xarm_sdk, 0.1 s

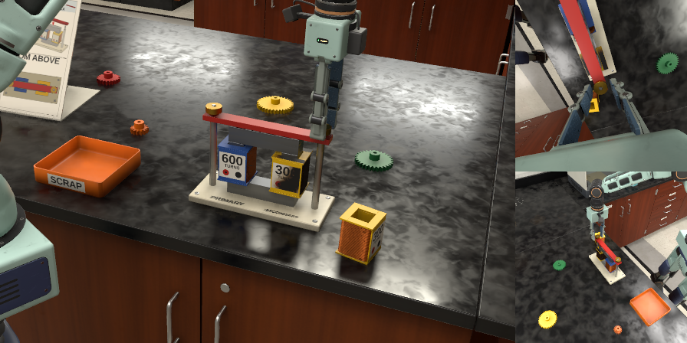R 604 -78 185, 0 0 -100, 92 39 0, 42. Base. Camera -178 -747 649, 60 64 -48, 74 -67 5
arm.set_servo_cartesian([604.0, -77.9, 185.4, -179.8, 0.2, 113.2])
arm.set_gripper_position(259)
base.move(0.0, 0.0, 0.0)

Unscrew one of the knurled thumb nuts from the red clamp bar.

arm.set_servo_cartesian([604.0, -77.9, 185.4, -180.3, 0.3, 86.2])
base.move(-0.1, 0.0, 0.0)
